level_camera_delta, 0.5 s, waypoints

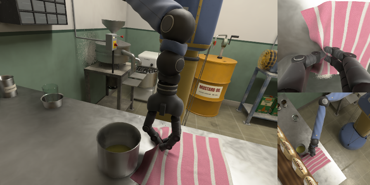R 105 362 387, 3 99 -12, 94 -7 -33, 0, tips 0 -6 173, 15 10 176, -15 10 176. Camera 1288, 4 43 90, 100 -9 0

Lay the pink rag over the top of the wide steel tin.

R484412497500500500500t500503499i500495498m500495499
